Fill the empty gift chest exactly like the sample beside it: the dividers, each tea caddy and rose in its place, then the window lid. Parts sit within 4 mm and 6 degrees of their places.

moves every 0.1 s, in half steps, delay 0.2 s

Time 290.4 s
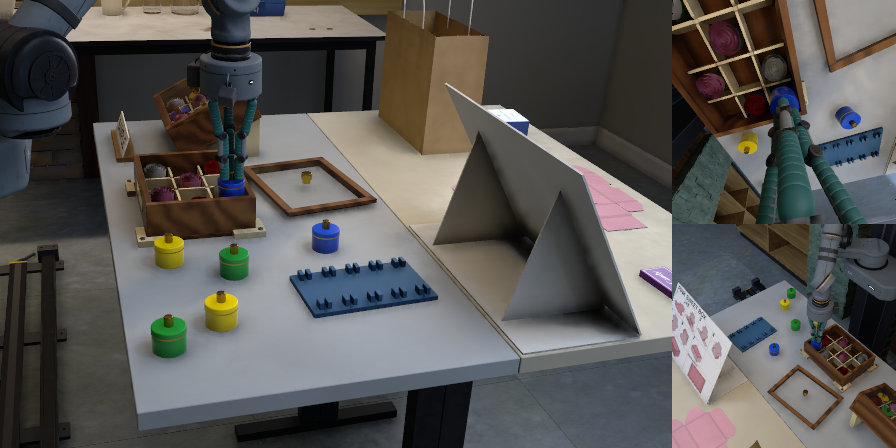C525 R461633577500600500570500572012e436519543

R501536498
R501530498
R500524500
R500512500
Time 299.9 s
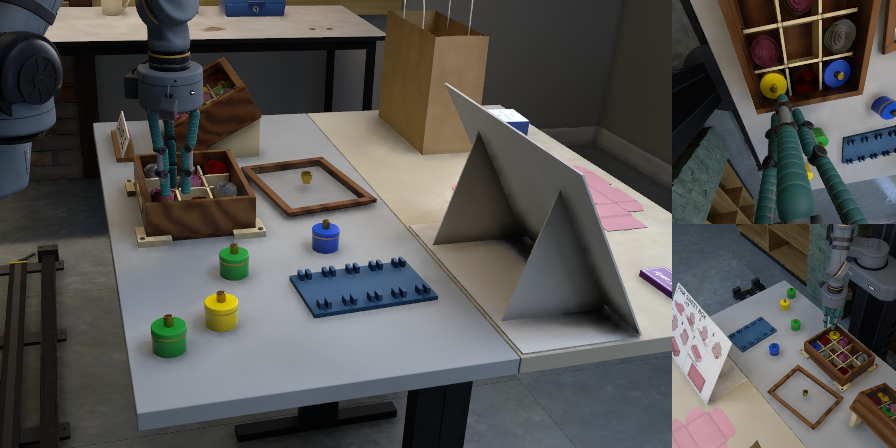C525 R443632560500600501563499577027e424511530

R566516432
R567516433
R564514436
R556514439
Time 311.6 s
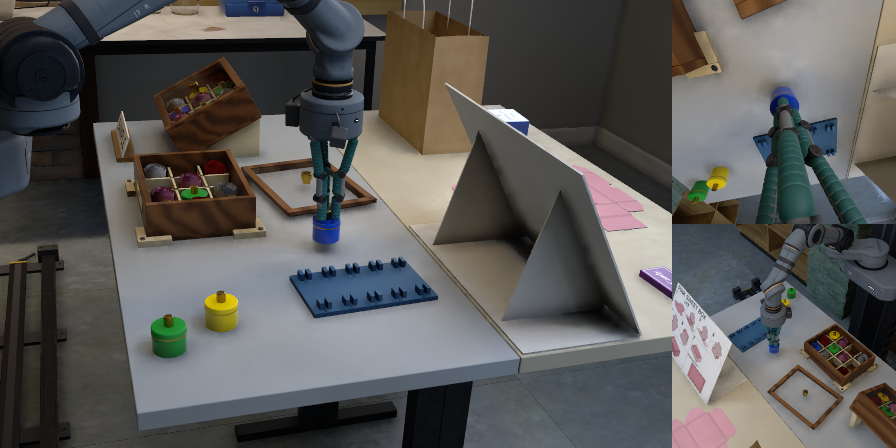C525 R502636560501600499564500577011e460530535

R447448523
R424470535
R409488542
R401496545
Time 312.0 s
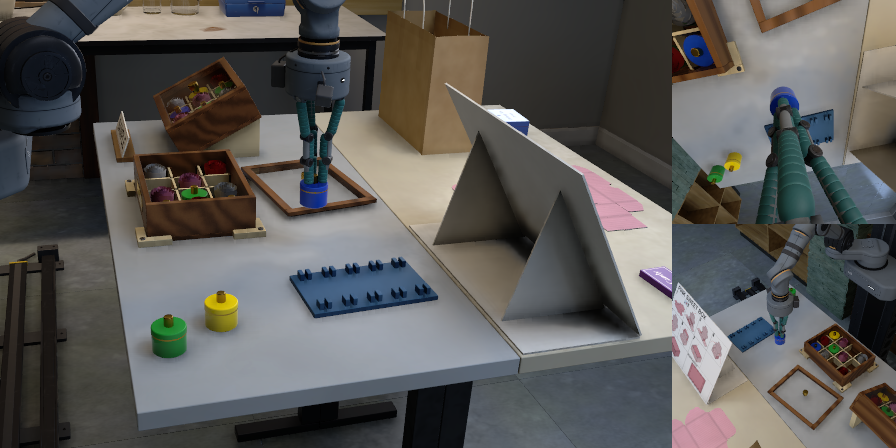C525 R492624565501600499564500577011e450520536

R401500545
R401500545
R401500545e451490518
R401502545
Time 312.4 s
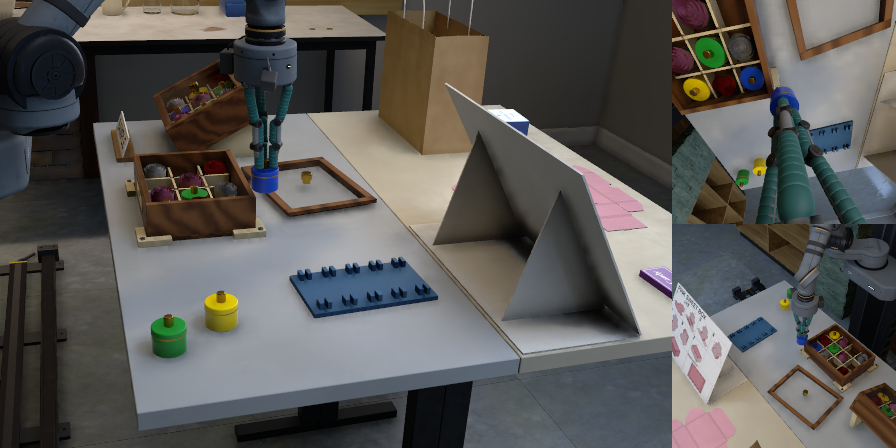C525 R470623575501600499564500577011e438515540

R399502544
R398500546501500503500
R401500545
R406500543
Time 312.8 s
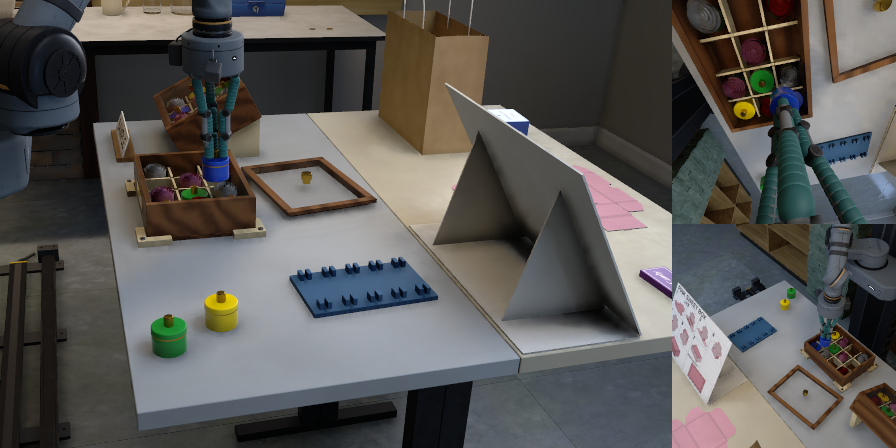C525 R448624585501600499564500577011e427513545

R410502538
R428500531
R452500521
R477500512
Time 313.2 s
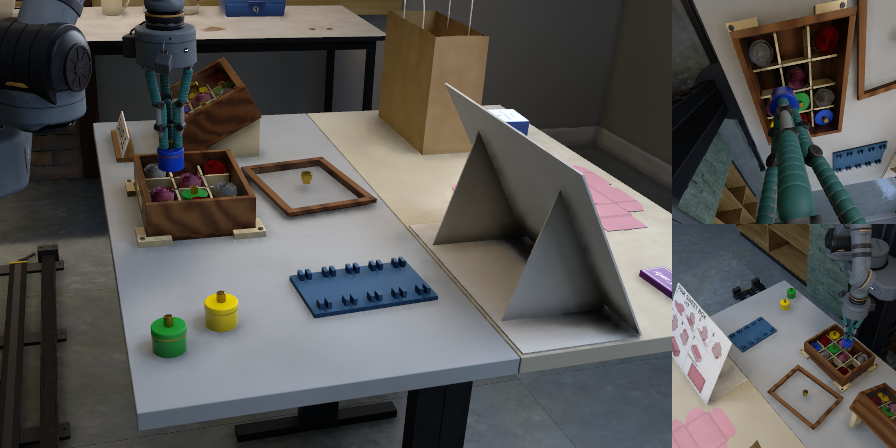C525 R430624594501600499564500577011e419512551

R494500504
hold
hold
R502502501
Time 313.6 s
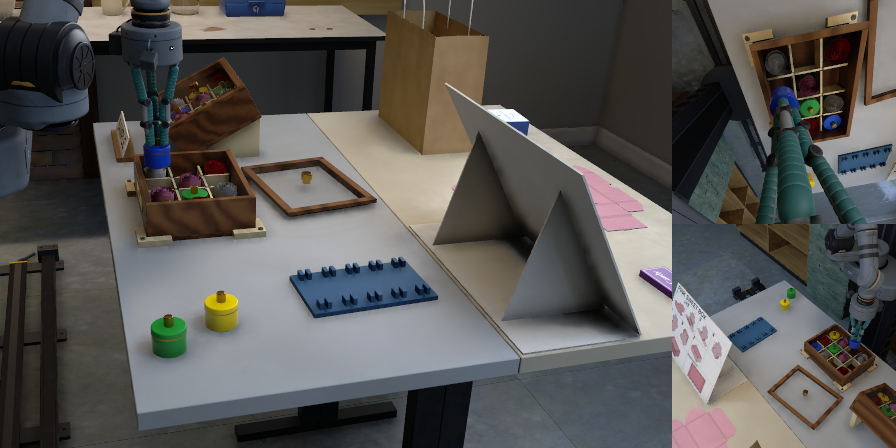C525 R427624595501600499564500577011e417512552

R502506501502500501500
R502514501
R501524498
R500532500
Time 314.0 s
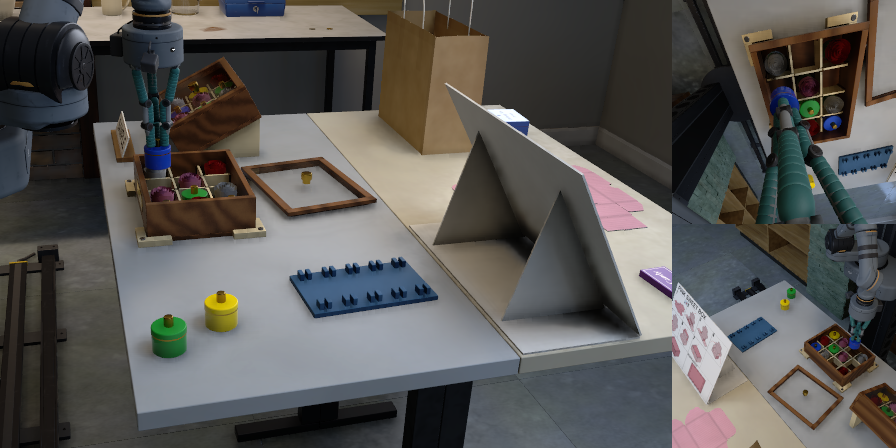C525 R427625595500600500564500577011e418513552

R502536501
R500538500
R500538500
R501536498
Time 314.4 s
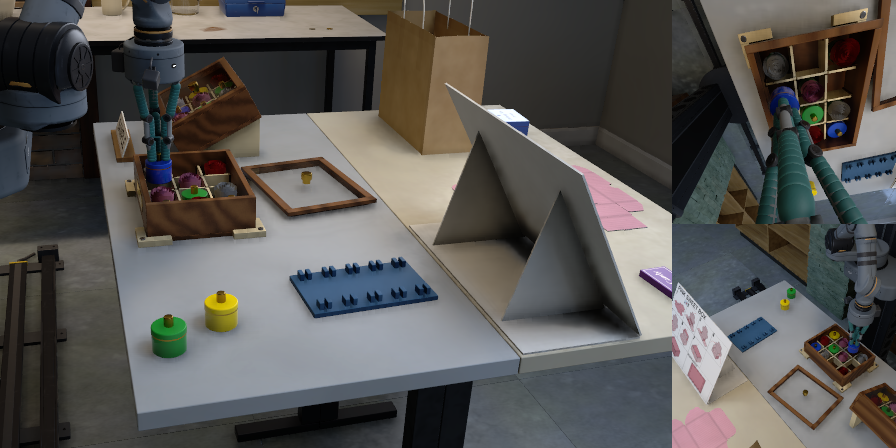C525 R427633595500600500563500577011e419517556

R501534498
R500530500
R500524500e500518504
R500512500
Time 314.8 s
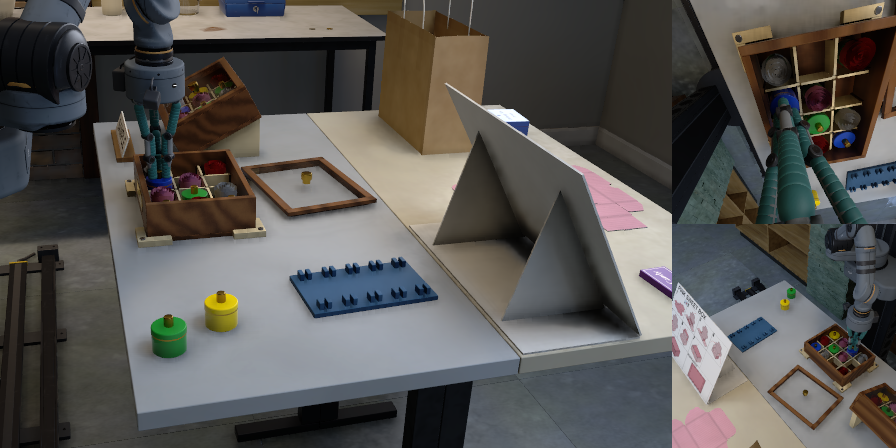C525 R427641595500600500563500577011e419521560

hold
R500502500
hold
R500504500500500500510
R500504500500500500507
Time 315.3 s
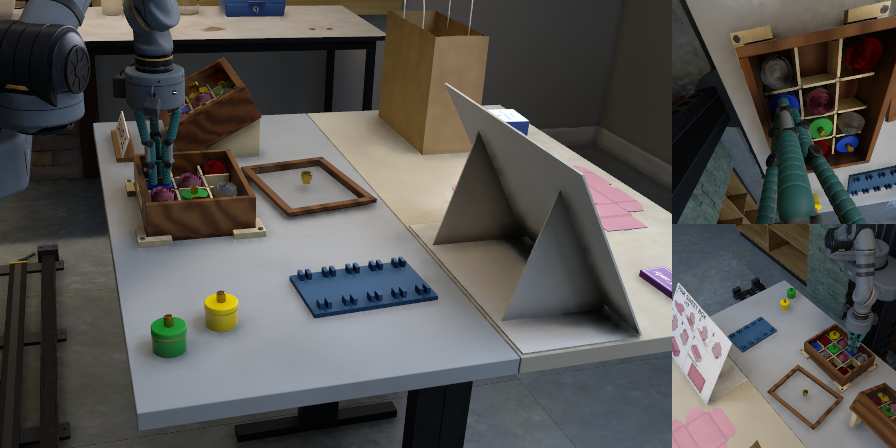C525 R427642595500600500563500577012e419522560

hold
hold
hold
hold
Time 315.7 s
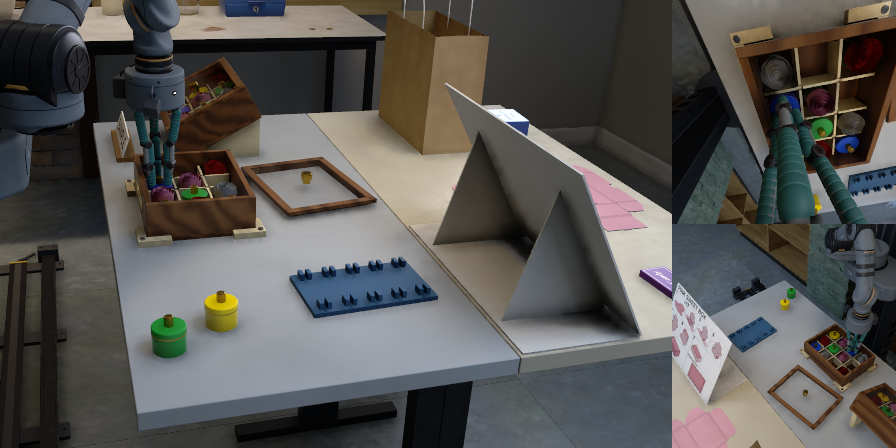C525 R427643595500600500563500577018e419522560

R500484500
R501464498
R504448491
R507446479498502499508
R519458454498506499500
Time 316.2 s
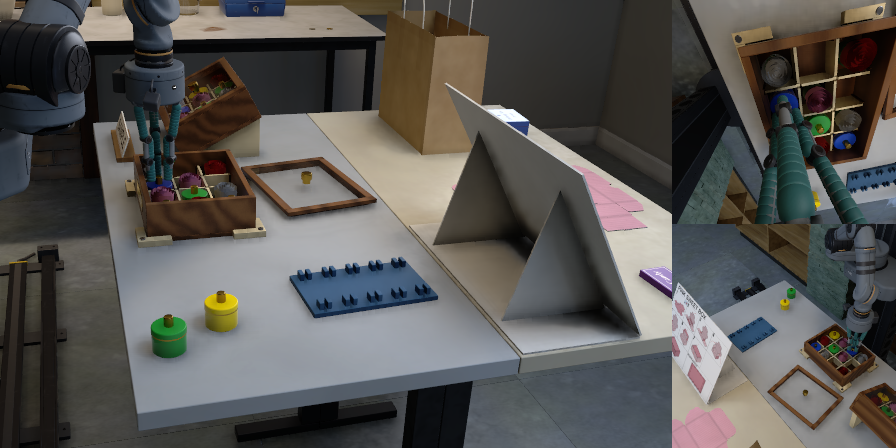C525 R427637595500600500563500577019e419518556

R531478426500512500500
R537494412499516502500
R539504408499516502500
R539510408498516499500
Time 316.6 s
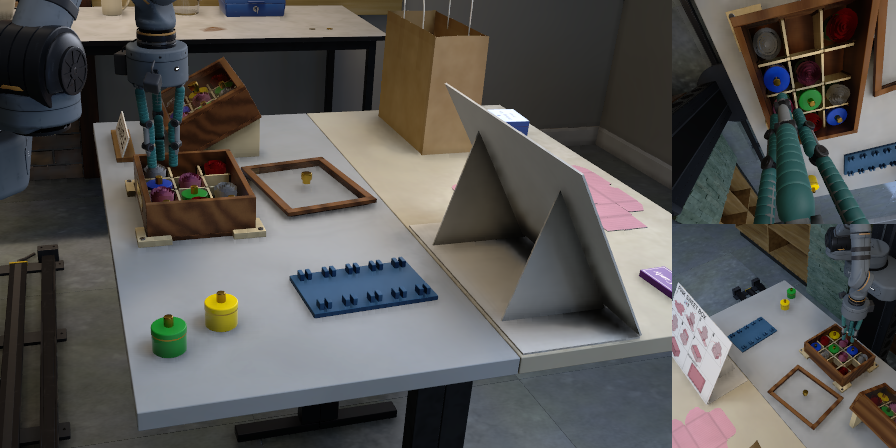C525 R432630582500600500568500573027e420512543

R540510406498518499500
R540508406498518499500
R538508405498518499500
R540510406498518499500
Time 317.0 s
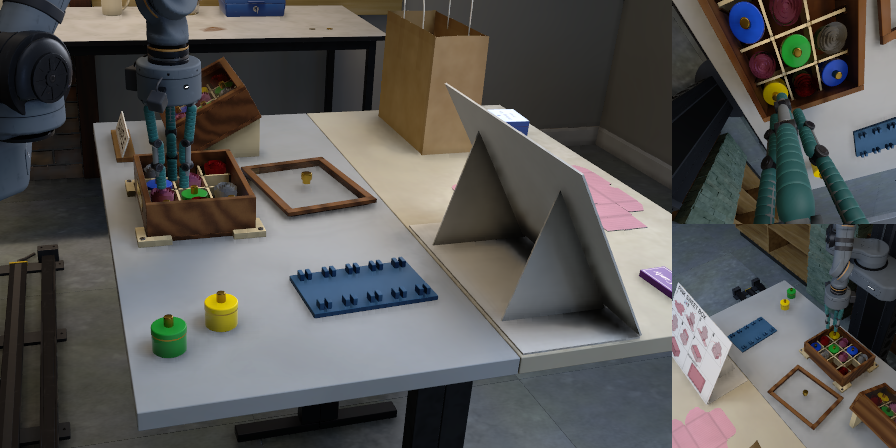C525 R440632562500600500577500563027e424510531

R540510406498518499500
R540508406498516499500
R540508406499516497500e512506440
R539510403498518499500e511508437
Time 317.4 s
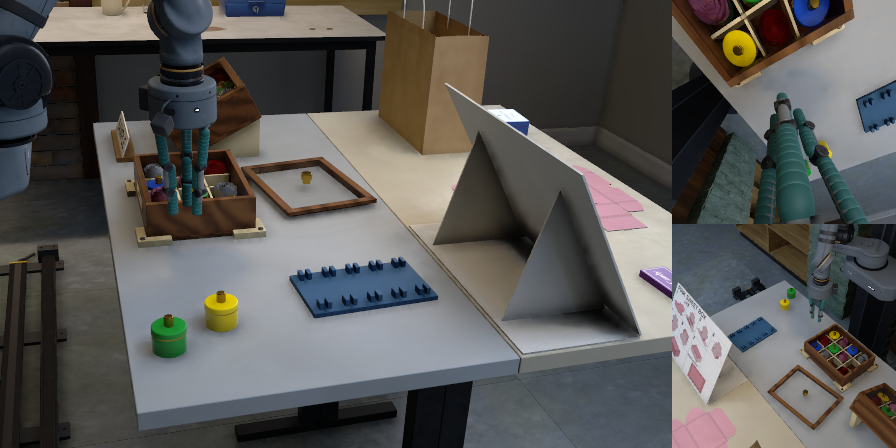C525 R448634541500600500585500553027e428509518

R538508405498518499500
R540508406498518499500
R541510409499518497500
R538510410499516497500
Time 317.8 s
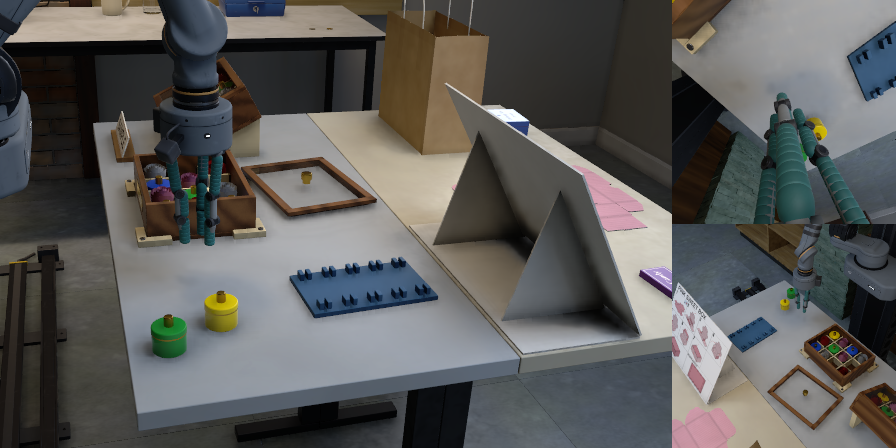C525 R457636520500600500591500541027e431511505

R533508416498514499500
R527506436498512499500
R520504458498508499500
R509502478498504499500
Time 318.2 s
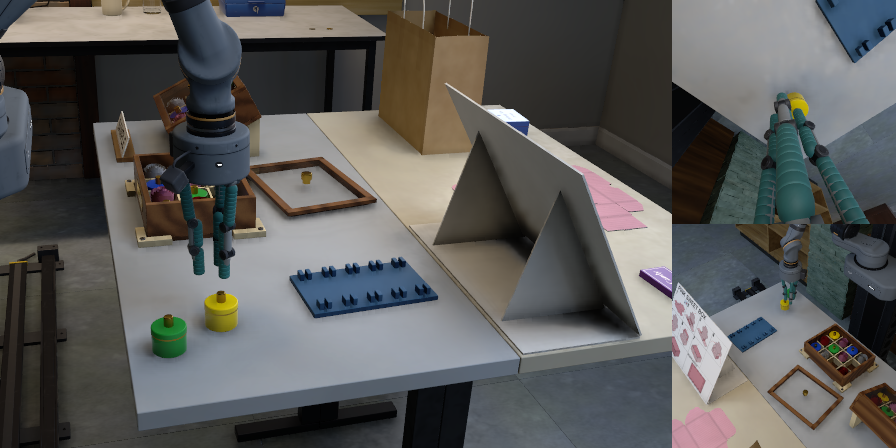C525 R464638501500600500596500530027e435514494

R502500494498502499500
hold
hold
R500500500
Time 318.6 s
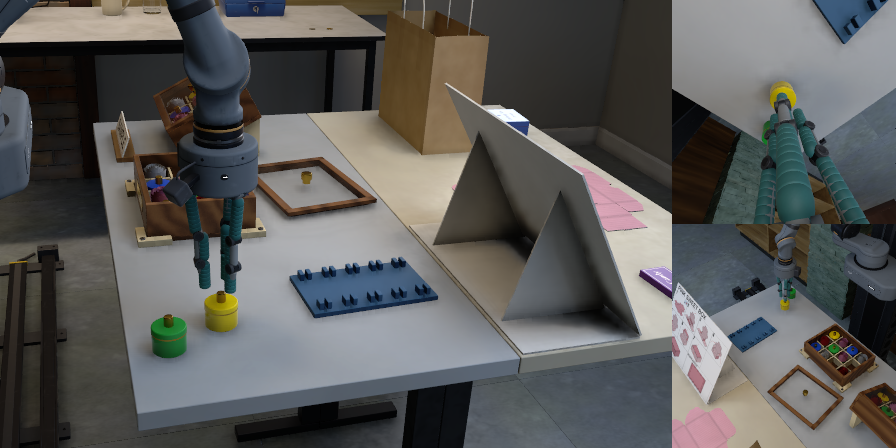C525 R466638497500600499596500527027e436514493

hold
hold
R498504499
R498510499
R500518500
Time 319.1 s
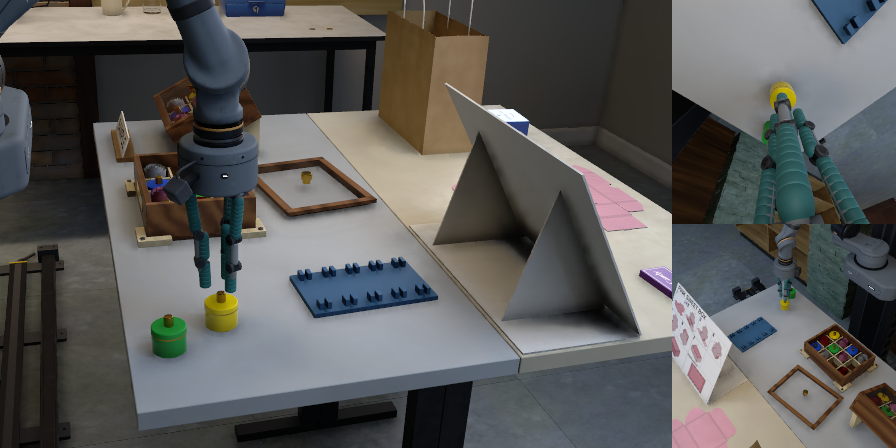C525 R466638497500600499596500527027e436514493

R500524500
R500526500
R500518500
R500508500
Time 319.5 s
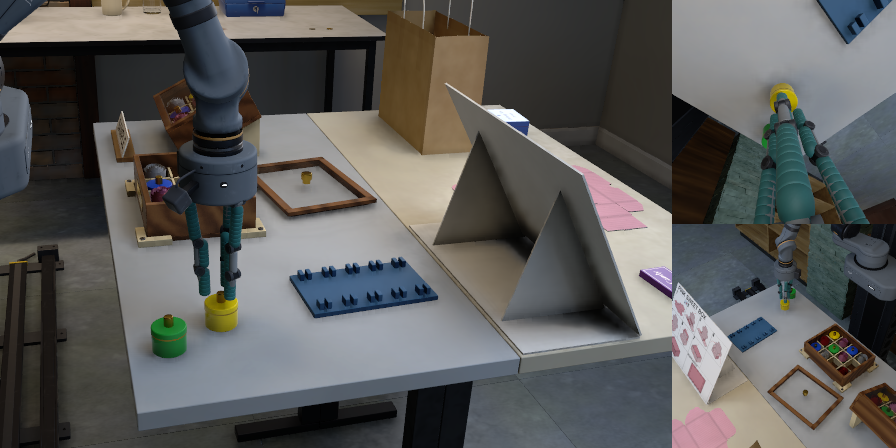C525 R466642497500600499596500527027e439517493

hold
hold
R500500500500500500473
hold
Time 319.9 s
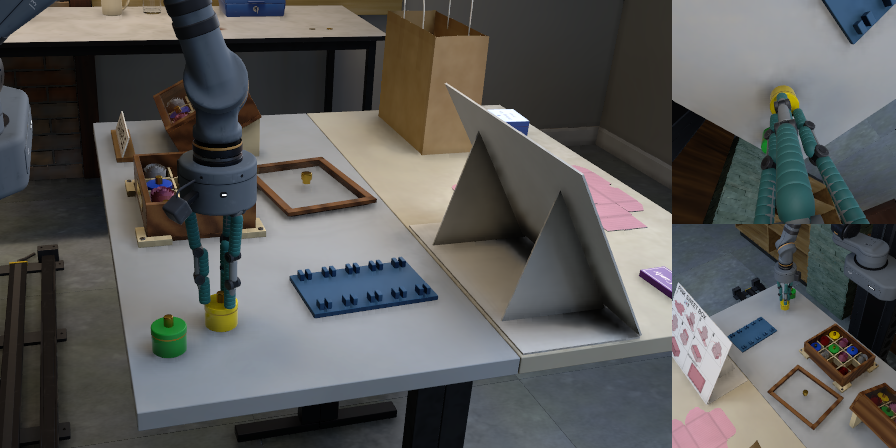C525 R466644497500600499596500527027e440518493

hold
hold
hold
hold
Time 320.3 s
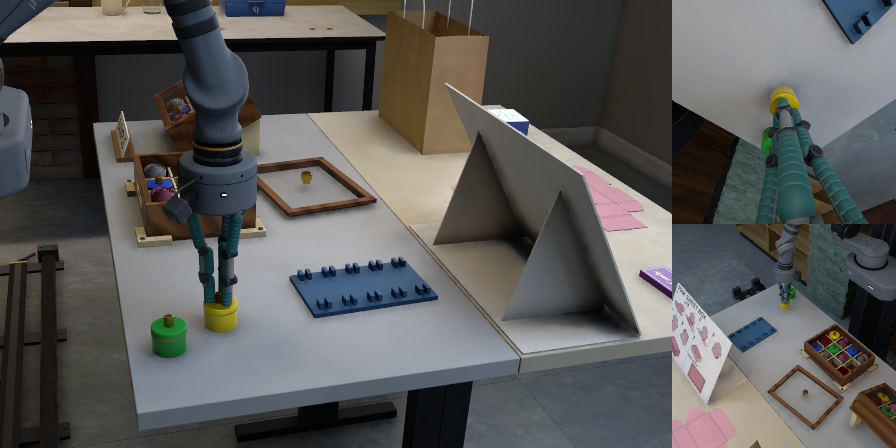C525 R466644497500600499596500527012e440518493

hold
hold
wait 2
R500480500
R500456500
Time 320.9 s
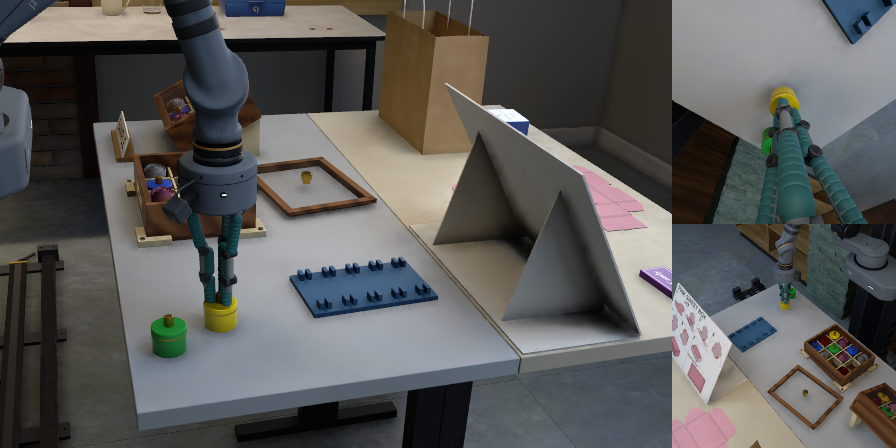C525 R466644497500600499596500527012e440518493

R499434502
R498422506
R493430527
R486448555
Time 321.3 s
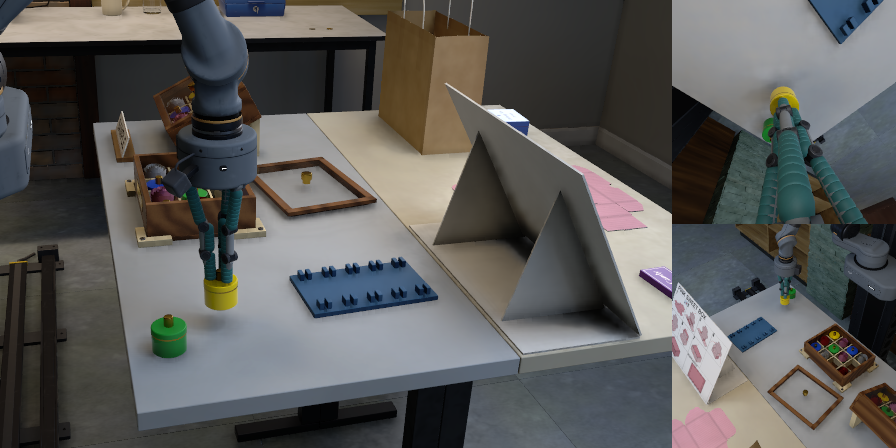C525 R466631497501600499596500527012e431510492

R478470584
R473486599
R471498605e492500551
R470502607
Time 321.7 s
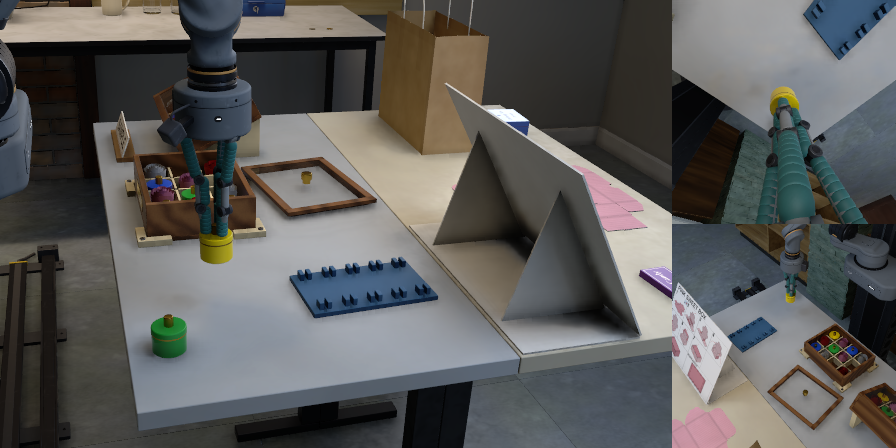C525 R462623514501600498596500527012e425505501

R470500607
R473500606
R473502606
R470502607
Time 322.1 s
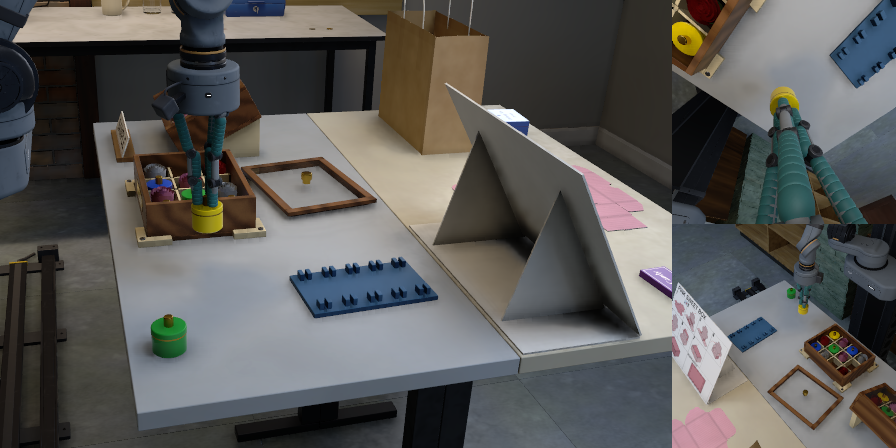C525 R456623537501600498596500527012e425506513

R468500606
R471500605
R471500605
R472502603
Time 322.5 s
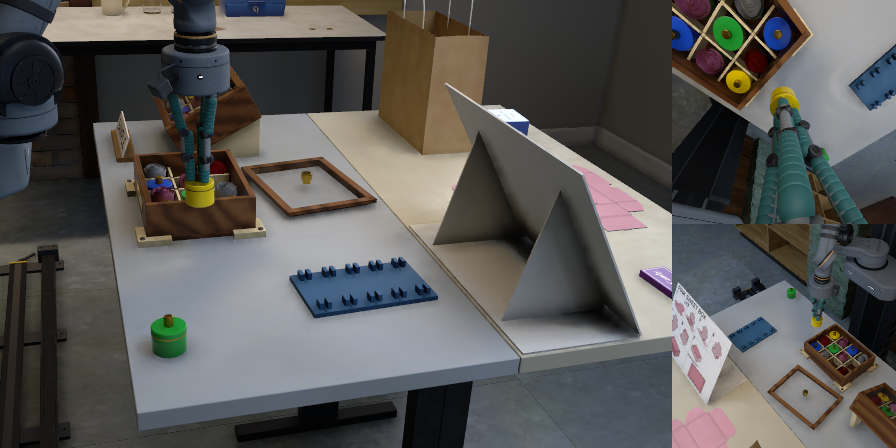C525 R449623560501600498596499526012e425507528

R471500605
R473500606504500502500e499524565
R473500604e497526564
R472500603e495526569
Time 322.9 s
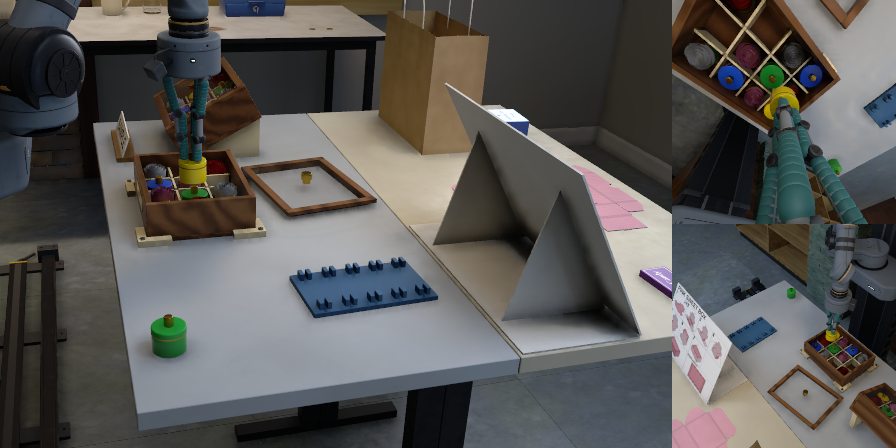C525 R443623584501600498596500526012e425512544

R472502601
R475502594
R480500574
R486500548
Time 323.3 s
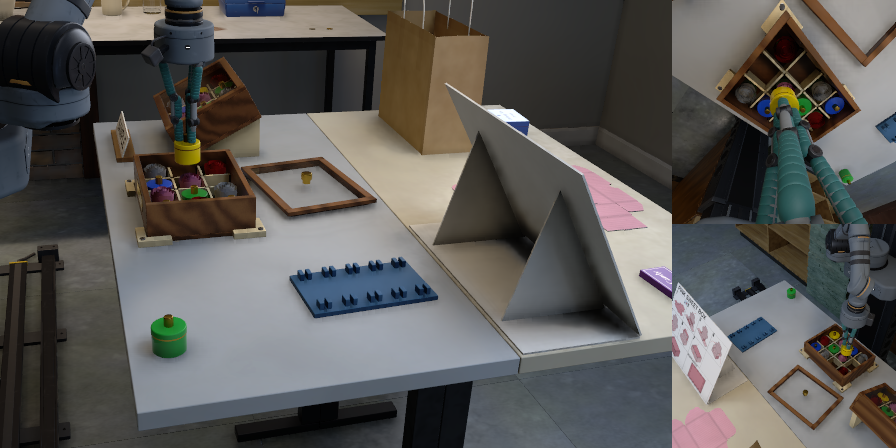C525 R438624606501600499596500526012e424517560

R492500523
hold
R502498501
hold
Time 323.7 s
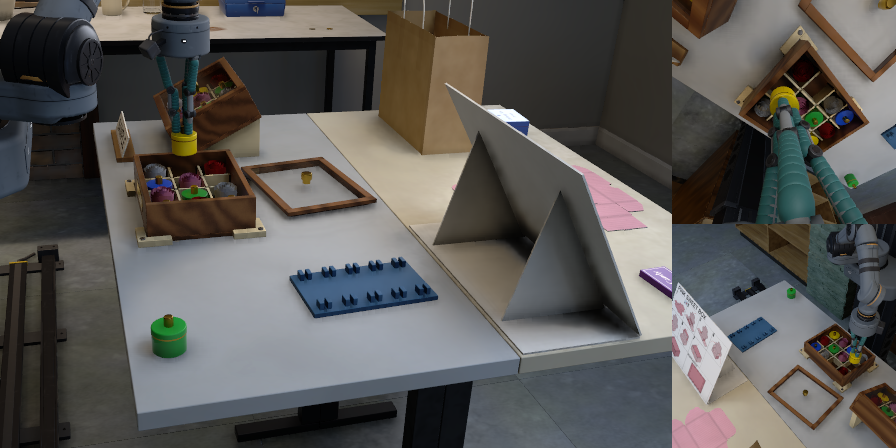C525 R436624613501600499596499526012e423519565

R500500500
R501502498
R501506498
R501516498
